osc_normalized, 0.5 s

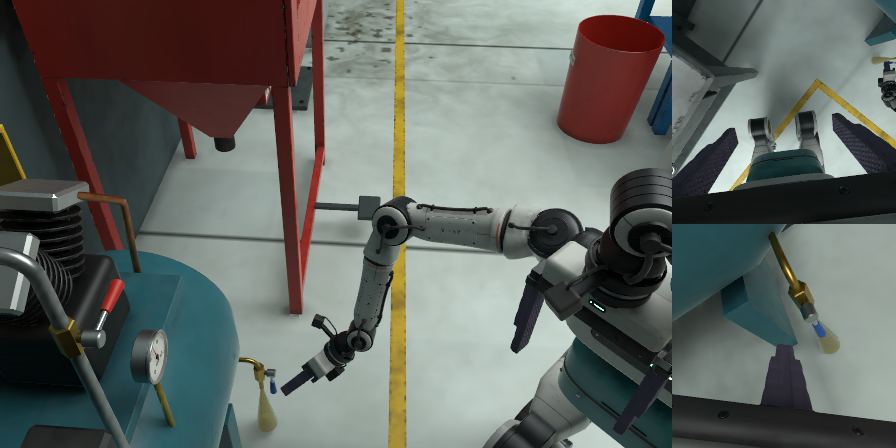R 396 -609 285, 57 -37 -73, -82 -29 -49, 0. L 371 -39 982, 0 0 -100, 0 -100 0, 128. Camera 832 84 1596, -47 -55 -68, -76 65 0

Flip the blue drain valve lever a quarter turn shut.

[0.066, -0.166, -0.397, -0.184, 0.061, -0.175, 1.00, 0.000, 0.000, 0.000, 0.000, 0.000, 0.000, -1.00]
